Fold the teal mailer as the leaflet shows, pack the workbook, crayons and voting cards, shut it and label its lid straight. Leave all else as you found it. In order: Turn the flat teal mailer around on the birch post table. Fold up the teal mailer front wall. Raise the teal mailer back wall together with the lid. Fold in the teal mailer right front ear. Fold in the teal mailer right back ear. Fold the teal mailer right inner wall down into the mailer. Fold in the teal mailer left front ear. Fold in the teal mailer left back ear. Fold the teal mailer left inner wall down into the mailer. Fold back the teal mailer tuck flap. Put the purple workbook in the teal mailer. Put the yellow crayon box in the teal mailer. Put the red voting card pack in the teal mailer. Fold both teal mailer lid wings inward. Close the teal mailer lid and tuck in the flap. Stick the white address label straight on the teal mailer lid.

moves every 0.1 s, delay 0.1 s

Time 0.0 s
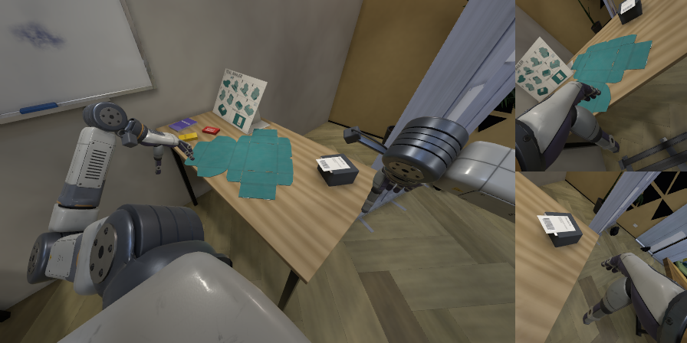C542 R574579323500600500576500565096t515488623i521606624m504606625r487607622l472604602e608535242 L428590368500600500424500434096t515512623i521394624m504394625r487393622l472396602e394592294 E549542

hold
R500498500 L500498500
R500492500e500492500 L500492500e500492500
R500484500e500484500 L500484500e500483499
R500478500e500478500 L500478500e500478500
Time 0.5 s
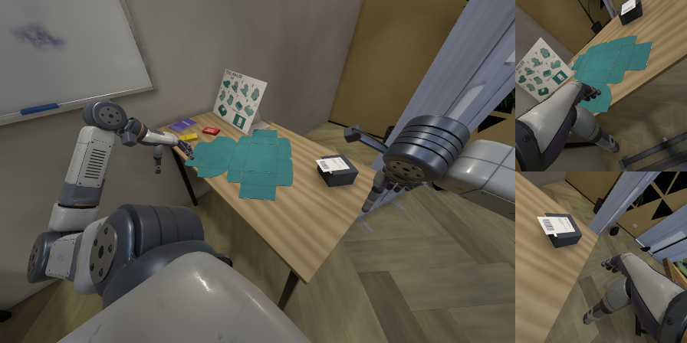C542 R574578323500600500576500565096t515488623i521606624m504606625r487607622l472604602e608534241 L428589368500600500424500434096t515512623i521394624m504394625r487393622l472396602e394592294 E549542

R500474499e500476500 L500474499e499477502
R500476500e500477500 L500475500e500478502
R500476500e500477500 L500476500e500477502
R500479500e500479500 L500479500e500479500
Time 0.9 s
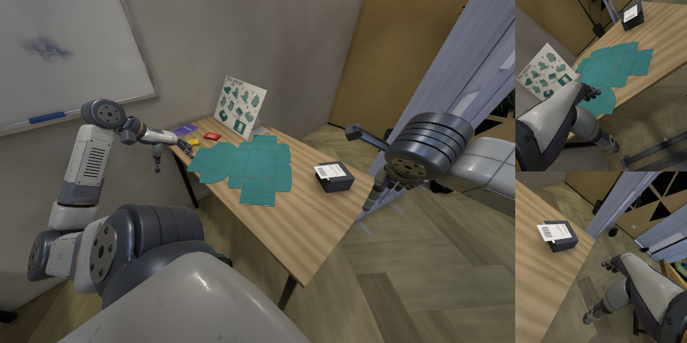C542 R574577323500600500576500565096t515488623i521606624m504606625r487607622l472604602e608534242 L428588368500600500424500435096t515512623i521394624m504394625r487393622l472396602e394591294 E549542

R500479500e500479500 L500480500e500479500
R500480500e500479500 L500480500e500479500
R500480500e500479500 L500480500e500479500
R500482500e500481500 L500482500e500481498
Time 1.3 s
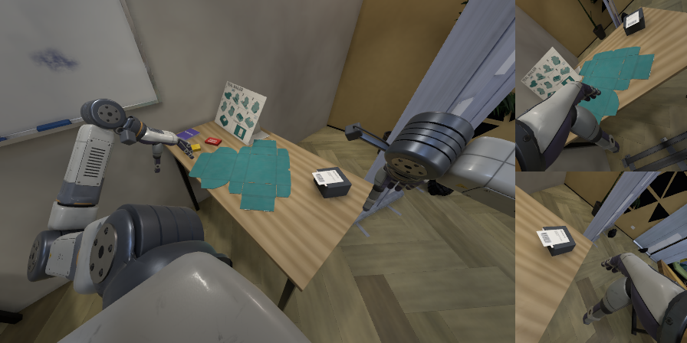C542 R574577323500600500576500565096t515488623i521606624m504606625r487607622l472604602e608533242 L428588368500600500424500434096t515512623i521394624m504394625r487393622l472396602e394591294 E549542

R500488500e501485501 L500488500e501484496
hold
hold
hold
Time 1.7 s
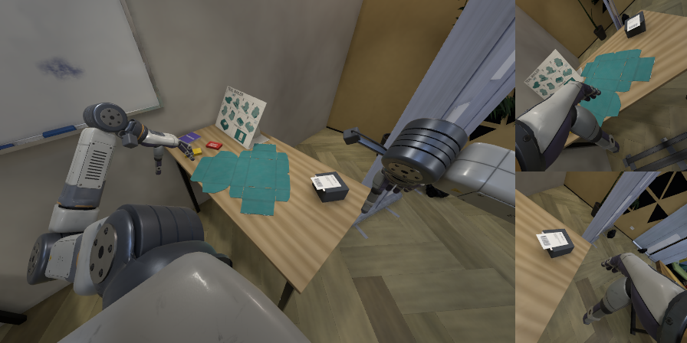C542 R574579323500600500576500565096t515488623i521606624m504606625r487607622l472604602e608535242 L428590368500600500424500434096t515512623i521394624m504394625r487393622l472396602e394592293 E549542

hold
hold
hold
R499500500500500501500
R496502500500500504500
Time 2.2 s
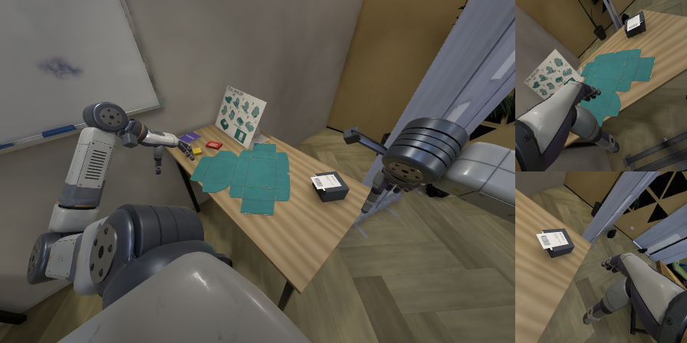C542 R574579323499600500576500565096t515488623i521606624m504606625r487607622l472604602e608535242 L428590368500600500424500434096t515512623i521394624m504394625r487393622l472396602e394592293 E549542

R492505499500500508500e502501497
R489507498501500511500e504503495
R485507497501501515500e505505494
R480508496501502519500e505506494
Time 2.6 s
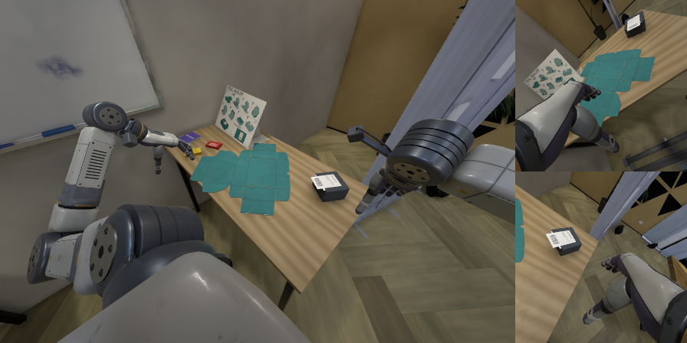C542 R570581323487599501575509565096t515488623i521606624m504606625r487607622l472604602e609536240 L428590368500600500424500434096t515512623i521394624m504394625r487393622l472396602e394592293 E549542

R477507496501502522500e506506492
R473505496500503526500e507509491
R470501494500505530500e508510489
R468496493500507533500e508510488
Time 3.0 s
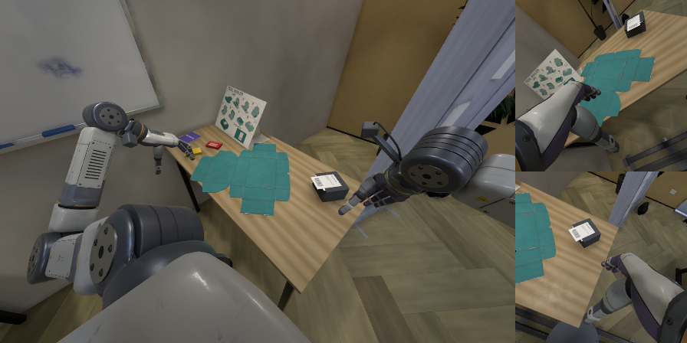C542 R558583321454589503570535562096t515488623i521606624m504606625r487607622l472604602e612539237 L428590368500600500424500434096t515512623i521394624m504394625r487393622l472396602e394592294 E549542

R467489493499509536500e509512486
R468482494498511539500e509513485
R470474496497513542500e510513482
R475466497496515545500e509513481
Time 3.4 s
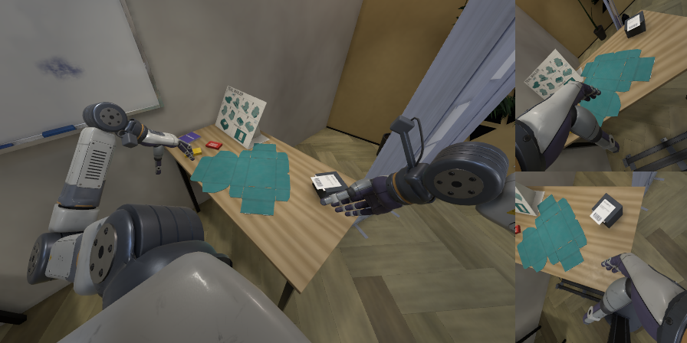C542 R540575319412545514545573551096t515488623i521606624m504606625r487607622l472604602e617545229 L428590368500600500424500434096t515512623i521394624m504394625r487393622l472396602e394592293 E549542

R484459499494517547500e509513478
R494453501492519549500e510514477
R505449504490520552500e509514476
R518450506487521553500e507517477
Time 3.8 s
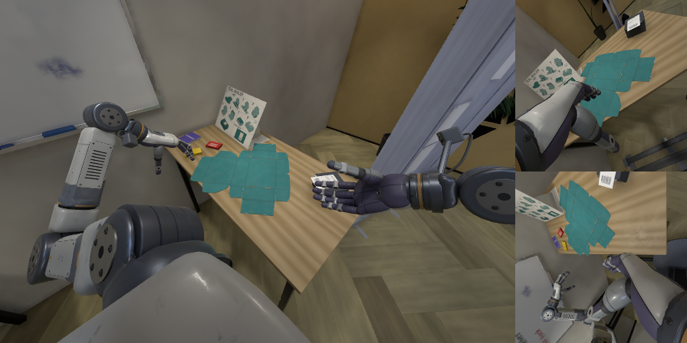C542 R536555320407488535502593537096t515488623i521606624m504606625r487607622l472604602e619548223 L428590368500600500424500434096t515512623i521394624m504394625r487393622l472396602e394591293 E549542

R532452508486522553500e507515475
R545459509484523554500e506515474
R555469509482523555500e505516474
R563481507481523554500e504514473
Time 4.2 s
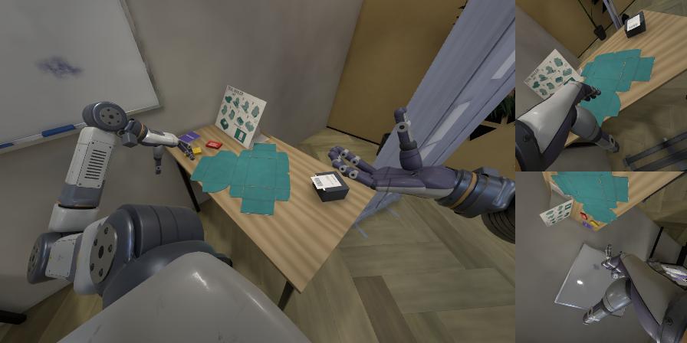C542 R553534324455442568442577527096t515488623i521606624m504606625r487607622l472604602e622554212 L428589368500600500424500434096t515512623i521394624m504394625r487393622l472396602e394592294 E549542

R569496504480523555500
R571510499479523554500
R570524494478524553500e501511473
R565536488478524551500
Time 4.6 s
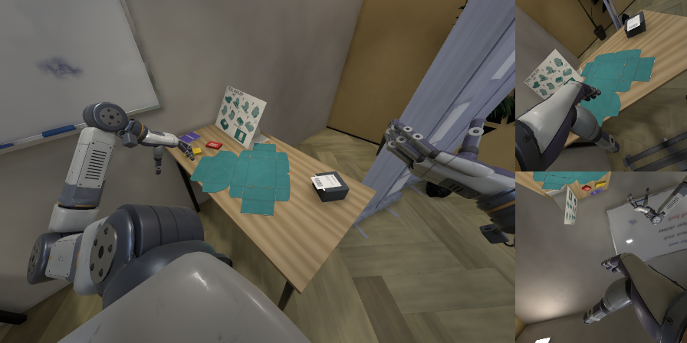C542 R589537325534466587410517541096t515488623i521606624m504606625r487607622l472604602e624560198 L428590368500600500424500434096t515512623i521394624m504394625r487393622l472396602e394592293 E549542

R558548482477523549500
R548554475478523547500
R538558468477523544500e498508474
R527559462477522541500e497507476
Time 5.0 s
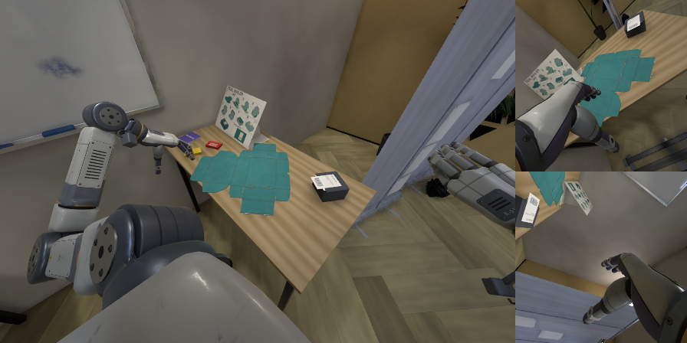C542 R610558317563522574428480567096t515488623i521606624m504606625r487607622l472604602e623562189 L428589368500600500424500434096t515512623i521394624m504394625r487393622l472396602e394592294 E549542

R517558458477521539500e497505476
R508555455477520536500e497502478
R500549453478519532500e496502481
R494544452478518529500e496502483
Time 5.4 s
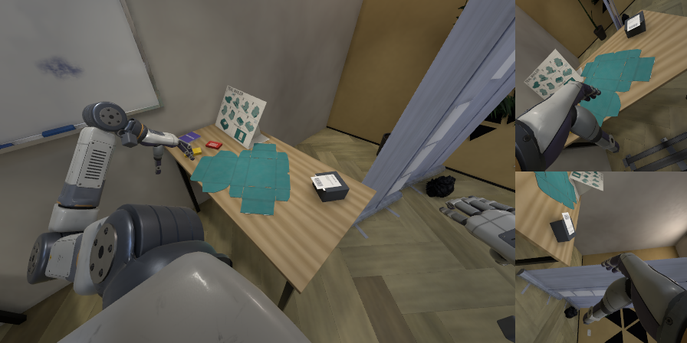C542 R616585297553576538466477591096t515488623i521606624m504606625r487607622l472604602e622565179 L428589368500600500424500434096t515512623i521394624m504394625r487393622l472396602e394592294 E549542

R489537454479516525500e496502486
R486531456480514523500
R485524459481512520500
R486519462483511517500
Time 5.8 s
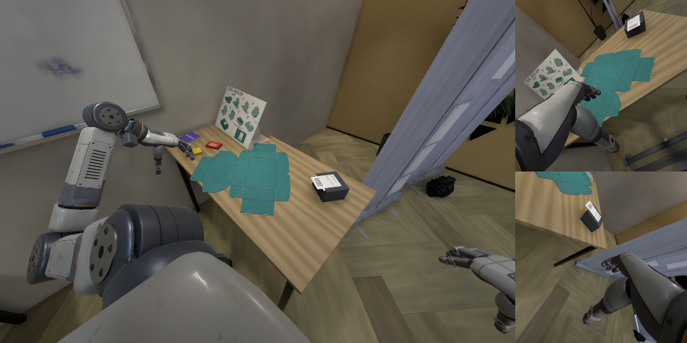C542 R610601275525597503494499600096t515488623i521606624m504606625r487607622l472604602e620566172 L428590368500600500424500434096t515512623i521394624m504394625r487393622l472396602e394592294 E549542

R486514467485509514500
R487510472487507511500
R489507477490506509500e497503494
R492505483492504507500
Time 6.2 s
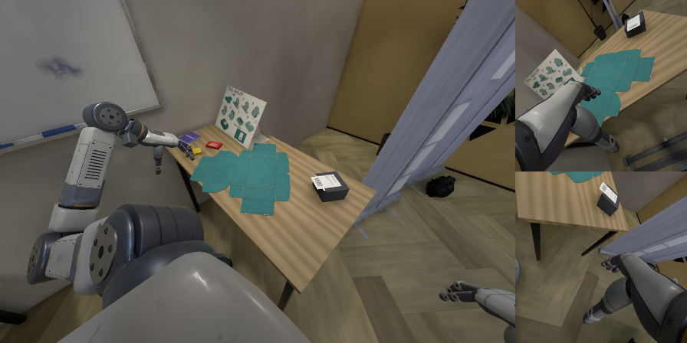C542 R603607261505598481505519598096t515488623i521606624m504606625r487607622l472604602e619565167 L428590368500600500424500434096t515512623i521394624m504394625r487393622l472396602e394592294 E549542

R495503489495502504500
R498501494497501502500
hold
hold
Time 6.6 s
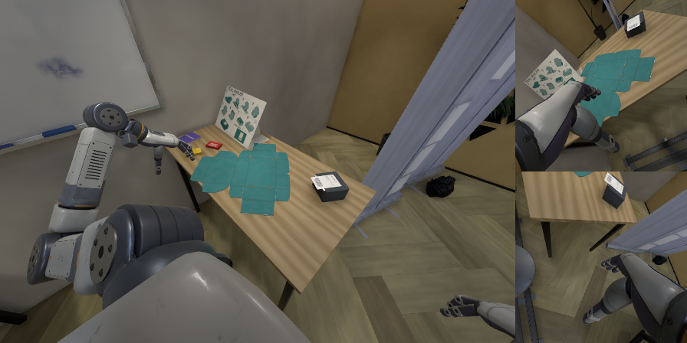C542 R601608256498597474507526596096t515488623i521606624m504606625r487607622l472604602e618566165 L428590368500600500424500434096t515512623i521394624m504394625r487393622l472396602e394592293 E549542

hold
L501500500
L503502501
L507504502499501499500
L512505503499502498500e504505506
L516506504499503497500e506508509
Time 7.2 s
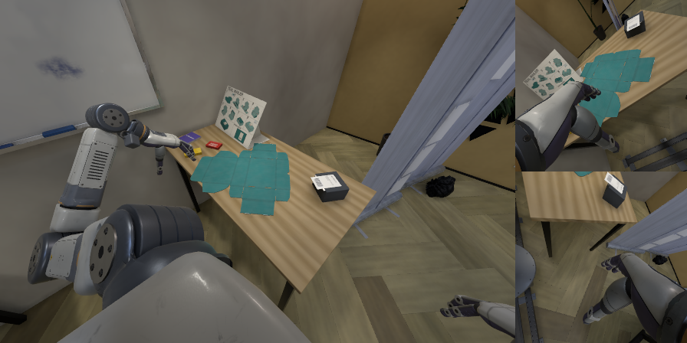C542 R601608256498597474507526596096t515488623i521606624m504606625r487607622l472604602e618566166 L430591369501600499424500435096t515512623i521394624m504394625r487393622l472396602e395593295 E549542

L521508504498503497500e507509510
L525509504498504496500e509508511
L530510504498504496500e510509512
L534511504497505496500e512510514
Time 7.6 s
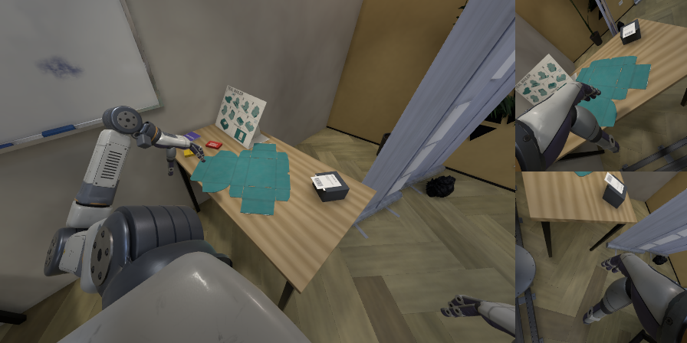C542 R601608256498597474507526596096t515488623i521606624m504606625r487607622l472604602e618566166 L440594370506600496421502439096t515512623i521394624m504394625r487393622l472396602e398596299 E549542

L539511504497506496500e514511517
L542509503497507495500e515511518
L546508502497507495500e516510519
L549506500497508495500e518510521
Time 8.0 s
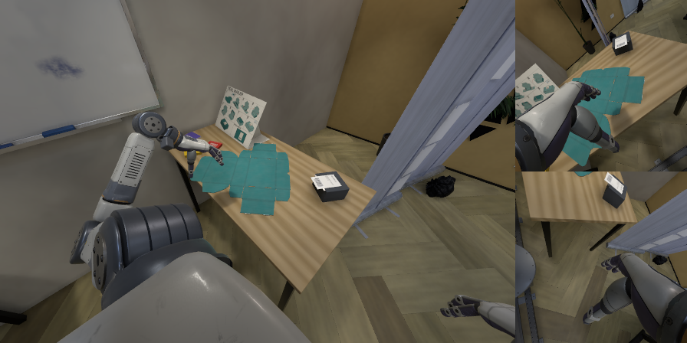C542 R601608256498597474507526596096t515488623i521606624m504606625r487607622l472604602e618565165 L457598371511599491416505447096t515512623i521394624m504394625r487393622l472396602e404601307 E549542

L552505497497509495500e520509522
L553504495498509496500e521508523
L555501493498510497500e522506524
L556499490498510497500e523504525
